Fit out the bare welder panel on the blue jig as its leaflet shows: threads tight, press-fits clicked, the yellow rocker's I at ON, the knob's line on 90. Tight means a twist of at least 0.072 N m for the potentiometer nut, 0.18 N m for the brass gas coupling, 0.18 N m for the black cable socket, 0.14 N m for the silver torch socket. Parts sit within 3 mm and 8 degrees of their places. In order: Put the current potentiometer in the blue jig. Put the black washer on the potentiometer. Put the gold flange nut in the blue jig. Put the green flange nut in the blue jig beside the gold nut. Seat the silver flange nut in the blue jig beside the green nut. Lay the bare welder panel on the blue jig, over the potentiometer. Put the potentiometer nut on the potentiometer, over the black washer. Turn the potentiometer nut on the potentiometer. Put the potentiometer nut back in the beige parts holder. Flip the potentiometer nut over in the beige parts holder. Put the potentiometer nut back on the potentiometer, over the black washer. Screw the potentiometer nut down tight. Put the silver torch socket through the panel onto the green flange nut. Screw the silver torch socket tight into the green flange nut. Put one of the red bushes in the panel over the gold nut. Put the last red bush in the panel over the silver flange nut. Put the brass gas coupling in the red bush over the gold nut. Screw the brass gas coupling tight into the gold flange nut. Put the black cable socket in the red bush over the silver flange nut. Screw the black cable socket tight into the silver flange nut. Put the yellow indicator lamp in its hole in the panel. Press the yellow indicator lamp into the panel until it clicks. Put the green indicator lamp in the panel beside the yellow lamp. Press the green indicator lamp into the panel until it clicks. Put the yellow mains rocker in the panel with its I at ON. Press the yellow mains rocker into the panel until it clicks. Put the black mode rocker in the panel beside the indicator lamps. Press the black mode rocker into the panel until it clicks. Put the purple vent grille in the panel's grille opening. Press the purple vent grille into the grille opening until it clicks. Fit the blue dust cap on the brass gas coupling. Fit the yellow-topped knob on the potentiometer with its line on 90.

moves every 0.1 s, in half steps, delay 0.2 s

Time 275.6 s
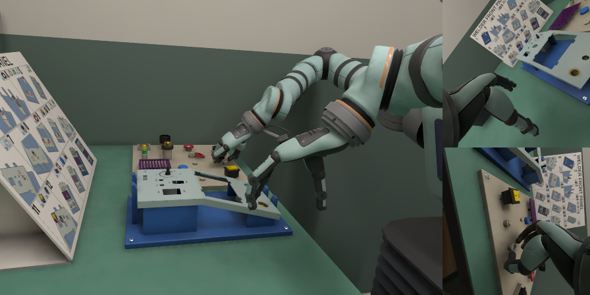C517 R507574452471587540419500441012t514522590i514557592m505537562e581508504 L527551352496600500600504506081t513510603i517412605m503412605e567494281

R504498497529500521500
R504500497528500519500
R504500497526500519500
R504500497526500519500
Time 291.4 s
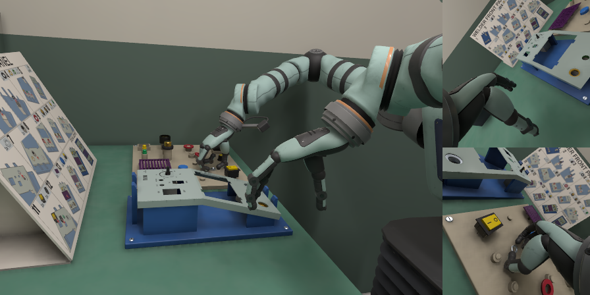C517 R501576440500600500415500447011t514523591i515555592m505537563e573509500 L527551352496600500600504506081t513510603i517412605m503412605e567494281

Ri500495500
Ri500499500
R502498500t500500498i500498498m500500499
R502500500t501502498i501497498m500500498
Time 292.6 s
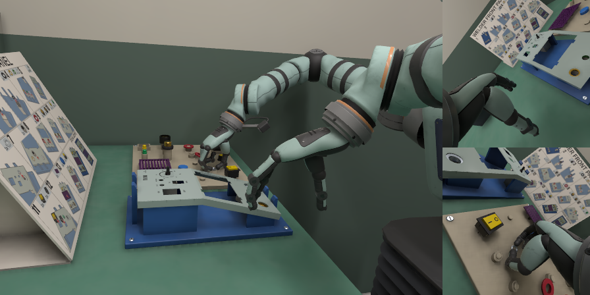C517 R501576440500600500415499447004t515526590i515549591m505537557e573510500 L527551352496600500600504506081t513510603i517412605m503412605e567494281

hold
Rm500501498
R502496500
R502492500
R502488498
R502484498
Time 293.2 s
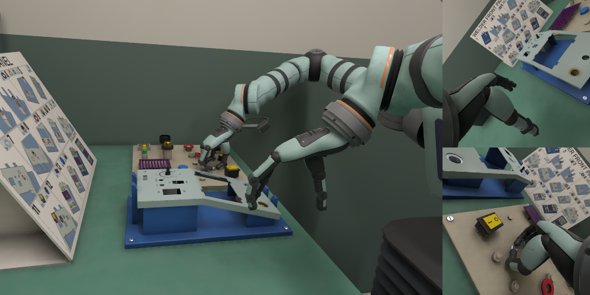C517 R501576440500600500415500447004t515526590i515548591m505537554e573510500 L527551352496600500600504506081t513510603i517412605m503412605e567494281

R497478484500492500500
R486472460500478500500
R478470443500470500500
R475470438500466500500
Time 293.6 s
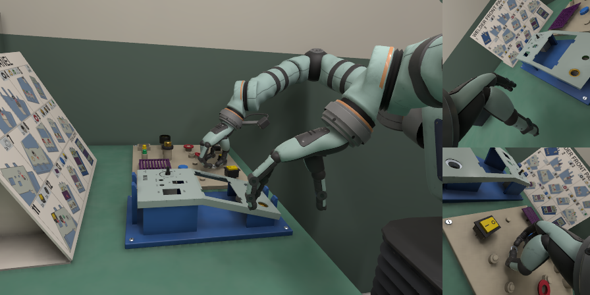C517 R500573439500600500416500445004t514526590i515548591m505538553e572509500 L527551352496600500600504506081t513510603i517412605m503412605e567494281

R475470438500466502500
R477470439500468502500
R477468439500466500500
R477470439500466500500
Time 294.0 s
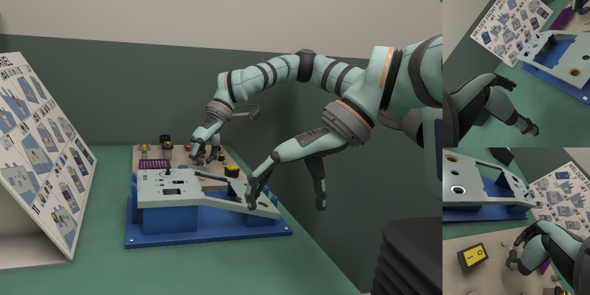C517 R494568426500600500432500426004t514526591i515548591m505538553e563510493 L527551352496600500600504506081t513510603i517412605m503412605e567494281

R477470437500468502500
R475470438500468502500
R475470438500466500500
R477470439500466500500e453504428
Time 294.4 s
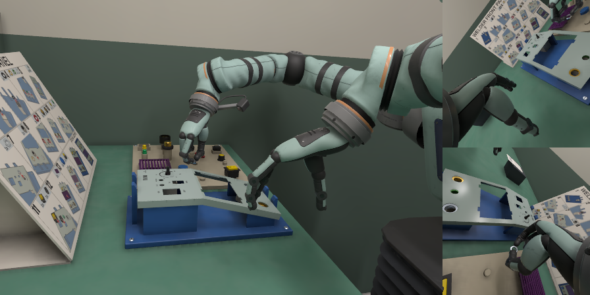C517 R489562413500600500453500412004t514526591i515548591m505538553e552512484 L527551352496600500600504506081t513510603i517412605m503412605e567494281

R478474441500468502500
R478480443500470502500
R484490452500476500500t502507497m500500499
R489496467500484502500
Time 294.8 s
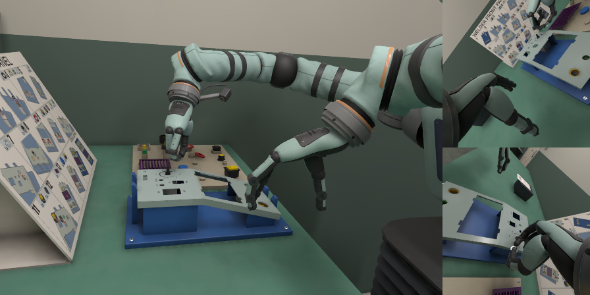C517 R483556400500600500478500403004t514526591i515548591m505538553e542513469 L527551352496600500600504506081t513510603i517412605m503412605e567494281

R494498481500490502500
R498498490
R501498496
hold
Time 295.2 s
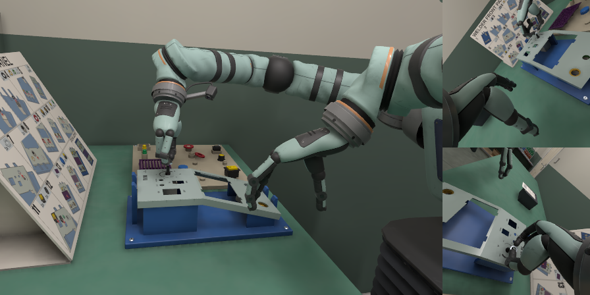C517 R480555392500600501491501400004t515526591i515548591m505538552e538515458 L527551352496600500600504506081t513510603i517412605m503412605e567494281

R502496500500498500500
R502496500
hold
hold
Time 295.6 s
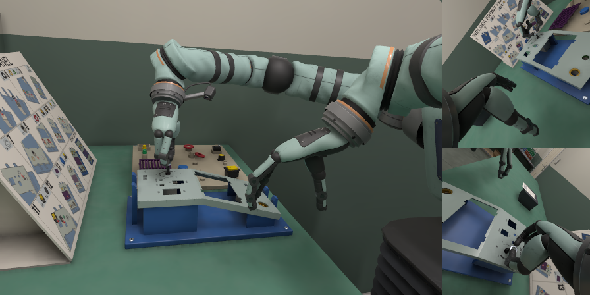C517 R479555391500600500493500400004t516526591i515548591m505538552e537515457 L527551352496600500600504506081t513510603i517412605m503412605e567494281

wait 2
R504498499
R506502499
R506506499498502500500
R504506499
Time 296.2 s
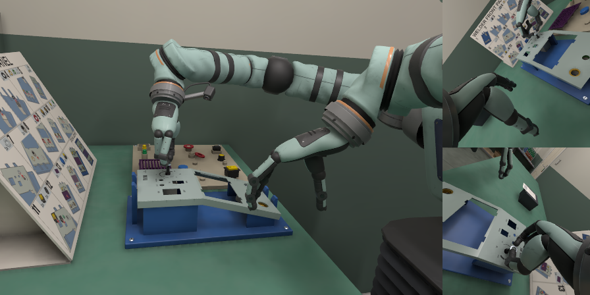C517 R479555391500600500493500400004t516526591i515548591m505538552e537515457 L527551352496600500600504506081t513510603i517412605m503412605e567494281

R504506499
R504508499
R504510499
R502508500
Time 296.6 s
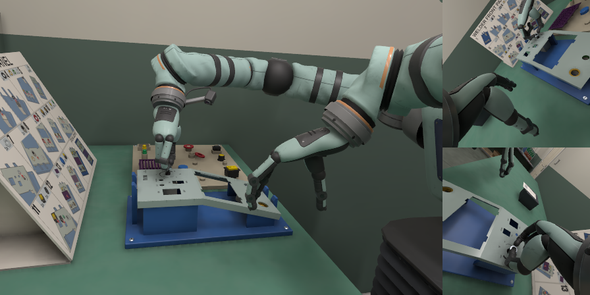C517 R480558391500600500492500400004t516526591i515548591m505538552e537516458 L527551352496600500600504506081t513510603i517412605m503412605e567494281

R502506500
hold
hold
hold
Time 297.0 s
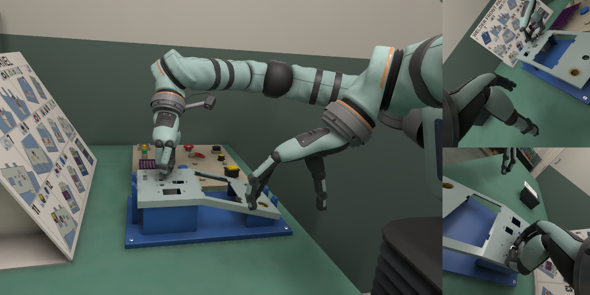C517 R480560391500600499492500400004t516526591i515548591m505538552e537518458 L527551352496600500600504506081t513510603i517412605m503412605e567494281

hold
hold
R502498502502532502500
R500498502502578502500t499507497e520460539
R501498504500604500500
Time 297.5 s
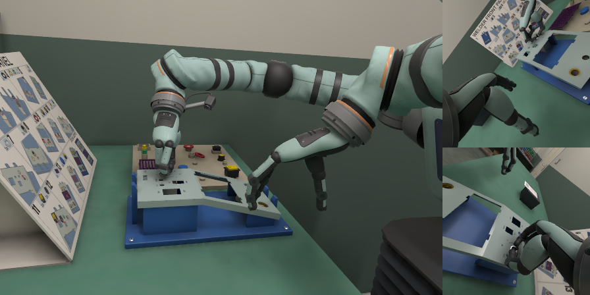C517 R480560391500600500489500401004t516526591i515548591m505538552e537518458 L527551352496600500600504506081t513510603i517412605m503412605e567494281

R503498504498610500500
R502498502498610502500
R502498502498610502500e505434452 Le498504500
R502498502498610502500
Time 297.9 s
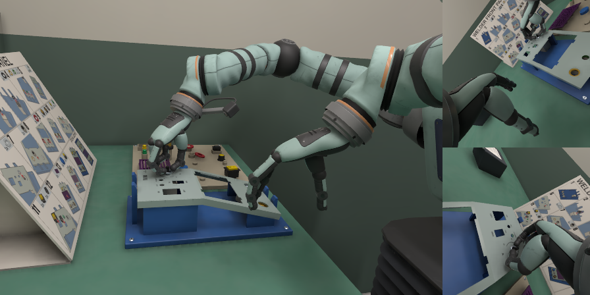C517 R480560391501600501423501437004t515526590i515548591m505538552e542505464 L527551352496600500600504506081t513510603i517412605m503412605e567494281

R502498502500610502500
R502498502500610502500e493466393
R502498502502610502500
R502496502502578502500
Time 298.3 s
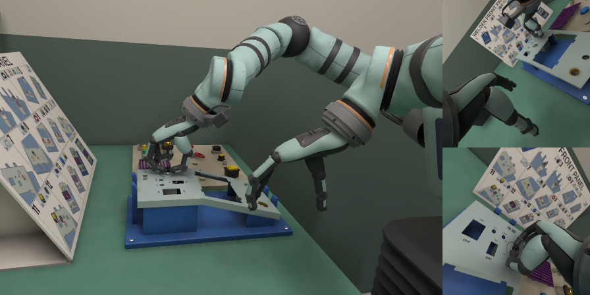C517 R480560392501600499400501504004t514526590i515549591m505538552e542493451 L527551352496600500600504506081t513510603i517412605m503412605e567494281

R504496501502532502500
hold
R502498502
hold
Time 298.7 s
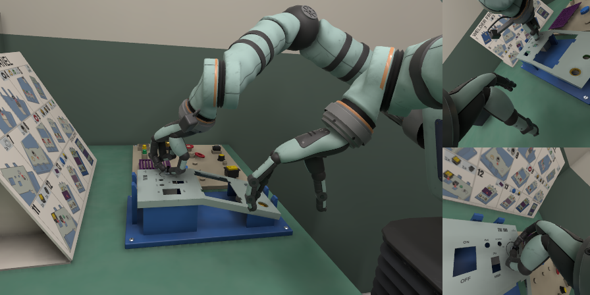C517 R480560392500600500418500557004t514526590i515549591m505538552e542489436 L527551351496600500600504506081t513510603i517412605m503412605e567494281

hold
hold
R504498501500498500500t501503499i501496499
R505496503500490500500t500501500i500499500
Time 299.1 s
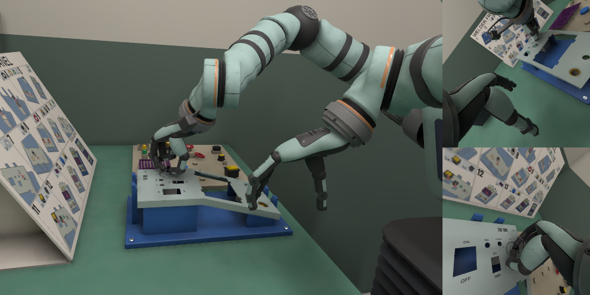C517 R480560392500600500417500556004t514526590i515549591m505538552e542489435 L527551352496600500600504506081t513510603i517412605m503412605e567494281

R502498502500452500500t500499500i500501500
R502498500500412500500t500498500i500502500
R502498502500394500500t500497500i500503500e499534596
R500498502500390500500t499496500i499503500
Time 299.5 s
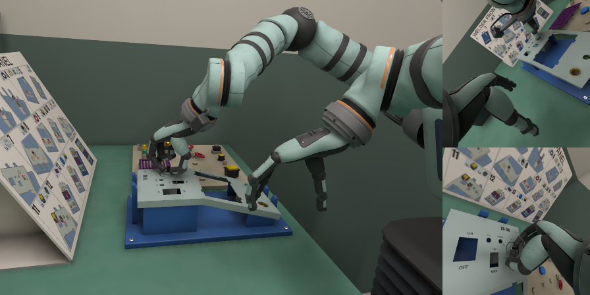C517 R480560392500600500406500534005t515526590i515550592m505538552e542489440 L527551351496600500600504506081t513510603i517412605m503412605e567494281

R500498500498390500500t499498500
R500496498498390500500i500502500m500500501
R500496500498392500500t500501500i500502500m500499504
R500496500498392500500m500498506
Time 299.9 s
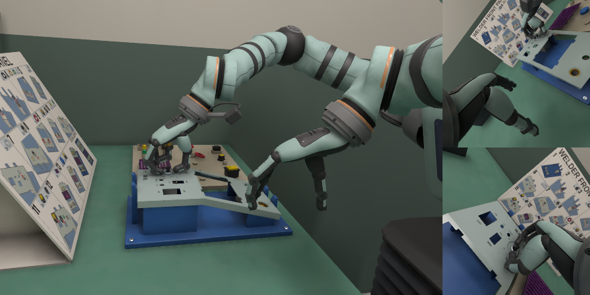C517 R480560392500600501412501453010t514523590i515553592m505538552e543498460 L527551352496600500600504506081t513510603i517412605m503412605e567494281

R500496498498390500500m500499506
R502496498498398498500m500500505
R504498497498436498500m500501504
R505498497498476500500
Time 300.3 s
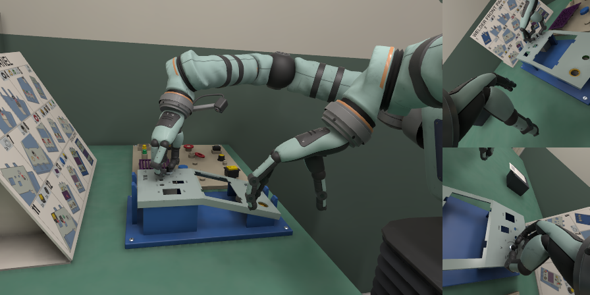C517 R479560391500600501473501404009t514524590i515554592m505536558e540513463 L527551352496600500600504506081t513510603i517412605m503412605e567494281

Rm500500502
hold
Rt500503500i500497500
Rt501505500i501495500
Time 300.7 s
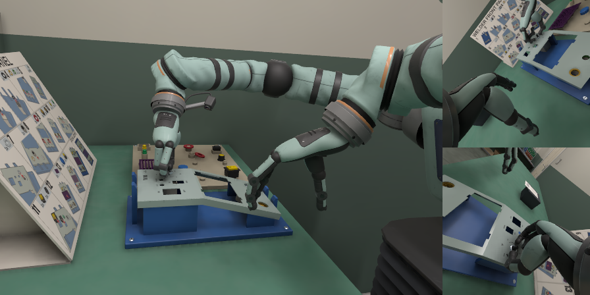C517 R480560391499600500493500400009t514524590i515555592m505536562e537518459 L527551352496600500600504506081t513510603i517412605m503412605e567494281

Ri501495500
Rt500499500i500495500
Rt500497500i500495500
Rt500500499i500498499
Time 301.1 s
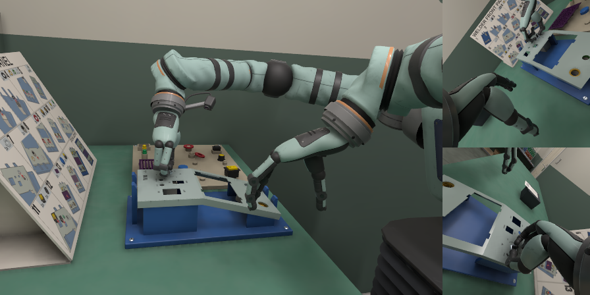C517 R479560391500600500492500400004t514527591i516550592m505536562e537518458 L527551352496600500600504506081t513510603i517412605m503412605e567494281

R502498500500508500500t501504498i501497497m500500499
R500498502500548500500i501499498m500500498e511476522
R501496504500588500500t501505499i501497499m500500497
R503496504500604500500i500496499
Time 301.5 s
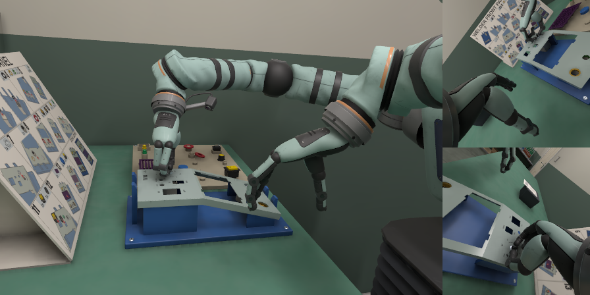C517 R479560391500600500485500401004t515526590i516548591m505536562e537517459 L527551352496600500600504506081t513510603i517412605m503412605e567494281

R505498503498608500500i500495498m500500498
R504498501498610502500t501505498i501494497m500500498
R504498501500610502500t500506498i501493497m500500498e504432440
R504498501500610500500i502492496m500500498
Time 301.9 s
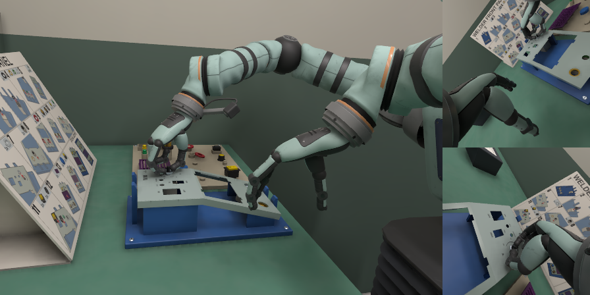C517 R479560392501600500419501441003t515527590i515549592m505536559e542503464 L527551352496600500600504506081t513510603i517412605m503412605e567494281

R504498501500610502500t501507498m500500498
R504498501502610502500e496468389
R504498501502604502500t501508497i501490495m500500498
R504498499502564502500t501509496
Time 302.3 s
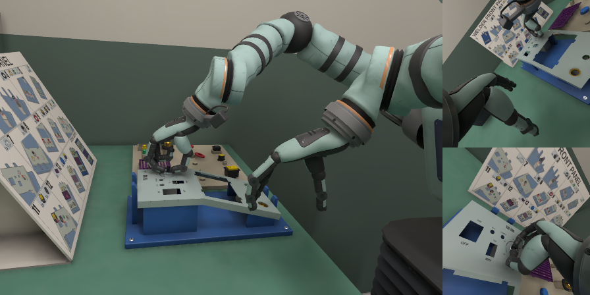C517 R480560392501600499402501520003t515527590i516549592m505536556e543490449 L527551352496600500600504506081t513510603i517412605m503412605e567495281

R502498500502522502500
Ri501490494m500501498
hold
Rt501507497i501492496
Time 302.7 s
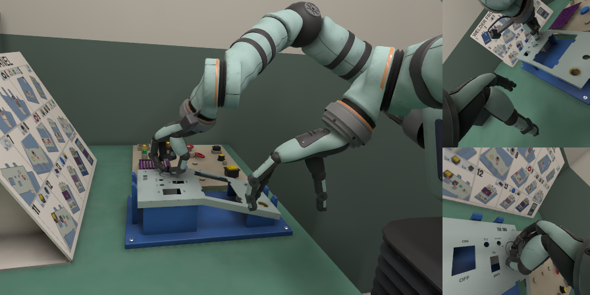C517 R480560392499600500417500556003t515527590i516549592m505536555e543487435 L527551352496600500600504506081t513510603i517412605m503412605e567494281

R502498500500498500500t500503499i501497499m500499501
R502498500500490500500t500499500i501500500
R502500500500452500500i501502500
R502500500500412500500t500497500i500503500
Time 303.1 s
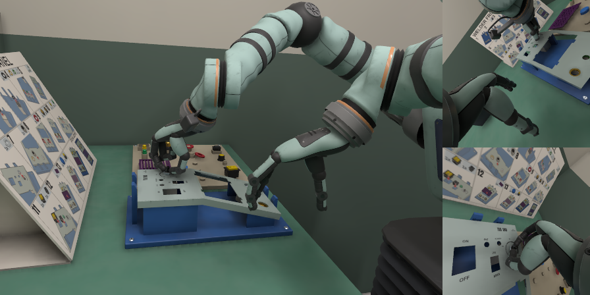C517 R480560392499600500417500556004t515527591i515549592m505537553e543487434 L527551352496600500600504506081t513510603i517412605m503412605e567494281

R500498502500394500500t500497500i500503500
R500496502500390500500t500496500i500504500
R500496500500390500500t500499500i500504500m500500501
R500496500500390500500i499503499m500500504
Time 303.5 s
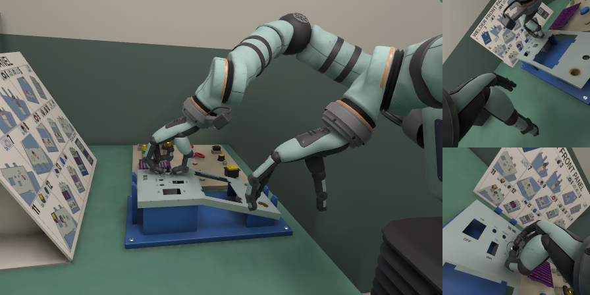C517 R480560392500600500400500493007t515524590i516552592m505536555e543491450 L527551352496600500600504506081t513510603i517412605m503412605e567494281

R500496500498392500500t500501500m500500505
R500496498498392500500i499500499m500500505
R502498498498390500500m500500504
R504498497498398498500
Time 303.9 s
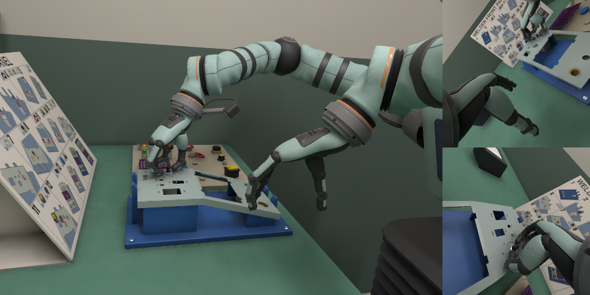C517 R479560391500600502437501422010t515524590i515555592m505536559e542504464 L527551352496600500600504506081t513510603i517412605m503412605e567494281

R504498497496436499500e479536457
R504498499498476500500m500501501
R504496501500496500500
hold
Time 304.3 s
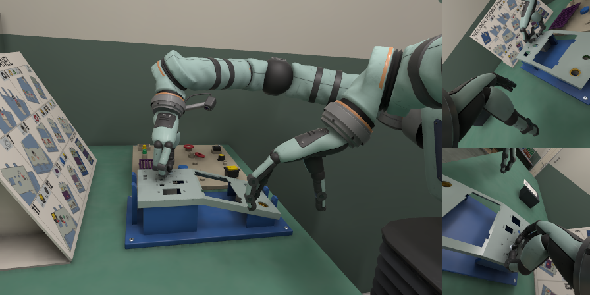C517 R479560391500600500490500400009t515524590i515555591m505536562e538516459 L527551352496600500600504506081t513510603i517412605m503412605e567494281

Rt500502500i500498500
Rt500505500i500495500
hold
Ri500495500
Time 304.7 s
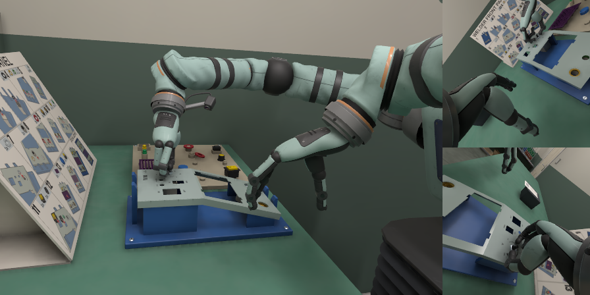C517 R479560391500600500492500400008t515525590i515554591m505537562e537516458 L527551352496600500600504506081t513510603i517412605m503412605e567494281

Rt500497500i501495500
Ri500499500
Rt501501498i501497498m500500499
Rm500500498
